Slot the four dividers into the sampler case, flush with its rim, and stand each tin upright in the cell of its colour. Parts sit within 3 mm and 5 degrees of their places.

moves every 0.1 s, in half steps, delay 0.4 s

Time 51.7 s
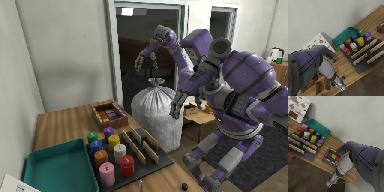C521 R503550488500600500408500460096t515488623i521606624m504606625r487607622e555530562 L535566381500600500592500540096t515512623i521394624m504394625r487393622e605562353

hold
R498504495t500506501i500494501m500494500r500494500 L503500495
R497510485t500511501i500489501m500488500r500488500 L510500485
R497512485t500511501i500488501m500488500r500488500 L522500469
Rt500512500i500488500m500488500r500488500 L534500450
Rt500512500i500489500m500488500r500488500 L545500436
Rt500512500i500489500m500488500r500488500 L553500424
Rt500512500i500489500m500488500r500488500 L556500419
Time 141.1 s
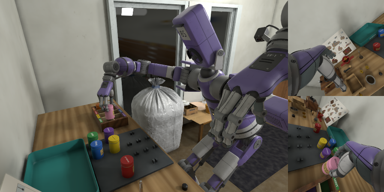C521 R448593454500600500470500405043t515515625i524573625m506573625r490543556e497556533 L542544317500600501593500536096t515512623i521394624m504394625r487393622e603558328

R486500604e529506534
R485500597e524504527
R487500586
R491504557
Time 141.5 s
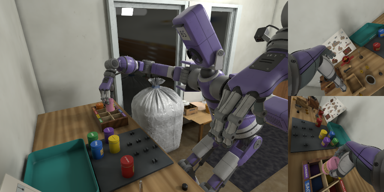C521 R444593481500600500470500405043t515515625i524573625m506573625r490543556e507559547 L542544317500600501593500536096t515512623i521394624m504394625r487393622e603558328

R496510532
R498508512
hold
hold
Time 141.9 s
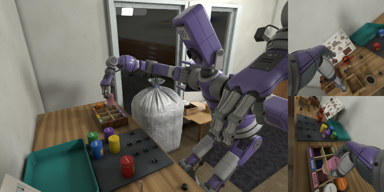C521 R441594499500600500470500405043t515515625i524573625m506573625r490543556e511560552 L542544317500600500593500536096t515512623i521394624m504394625r487393622e603558328

hold
R501502498503498504500
R501508498502498508500
R502526501502500508500
R502544501501500507500
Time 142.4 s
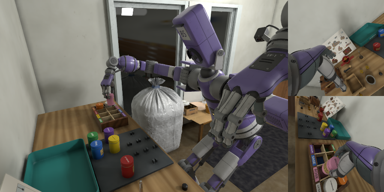C521 R441595501500600501470501405043t515515625i524573625m506573625r490543556e511560552 L542544317500600500593500536096t515512623i521394624m504394625r487393622e603558328

R500556500
R500562500
R500552500
R500538500
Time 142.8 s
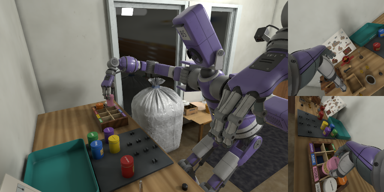C521 R441598501496600502471501404043t515515625i524573625m506573625r490543556e513561553 L542544317500600500593500536096t515512623i521394624m504394625r487393622e603558328

R500528500
R500518500
R500508500
R500502500
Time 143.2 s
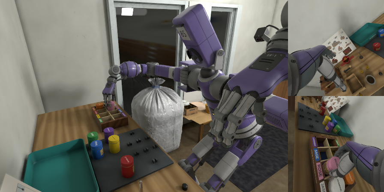C521 R441610501494600502471500404043t515515625i524573625m506573625r490543556e514565555 L542544317500600500593500536096t515512623i521394624m504394625r487393622e603558328

hold
hold
Rt501510499i499496500m500494499
Rt500499500i500499500m500499500
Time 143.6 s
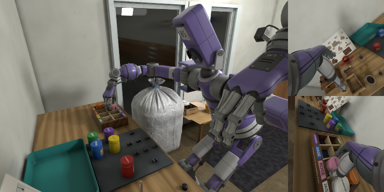C521 R441614501494600502471500404043t515515625i524573625m506573625r490543556e514566555 L542544317500600500593500536096t515512623i521394624m504394625r487393622e603558328

Ri500501500m500501500
Rt500499500i500502500m500502500
Rt500499500i500503500m500503500
Rt500498500i500503500m500503500
Rt500496500i500506500m500506500r500499504
Rt500498500r500497506
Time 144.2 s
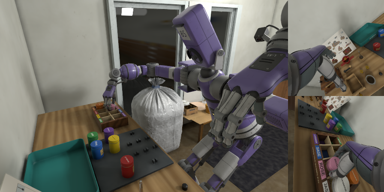C521 R441614501494600502471500404046t515513625i524574626m506574626r490543556e514566555 L542544317500600500593500536096t515512623i521394624m504394625r487393622e603558328

Rt500501500r500498508
hold
R500494500t500496500i500506500m500506500r500500504
R500482500
R503466490
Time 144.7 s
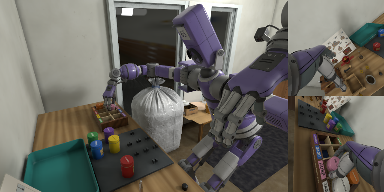C521 R441614501494600502471500404055t515510625i524580626m506580626r490541559e514566555 L542544317500600500593500536096t515512623i521394624m504394625r487393622e603558328

R508452473r500500501
R516456447e487482491
R524476420e483482486
R529494402501500498500
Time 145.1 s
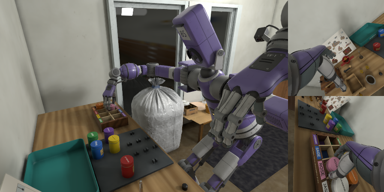C521 R441612501494600502471500404062t515508625i524586626m506585626r490540565e514565555 L542544317500600500593500536096t515512623i521394624m504394625r487393622e603558328

R530502396499500497500
R528500399
R529500397498500499500
R530500396
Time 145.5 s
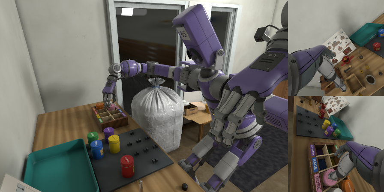C521 R444604490494600502471500404065t515507625i524587626m506587626r490540566e512562553 L542544317500600500593500536096t515512623i521394624m504394625r487393622e603558328

R530500400499500497500e464488453
R530500400e466486449
R530500396e463486438
R530502400498498499500
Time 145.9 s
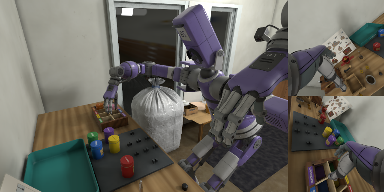C521 R451604467495600502471501404065t515507625i524587626m506587626r490540566e505562546 L542544317500600500593500536096t515512623i521394624m504394625r487393622e603558328

R528500399
R529500397498500499500
R530500400e475486422
R532500397498500499500
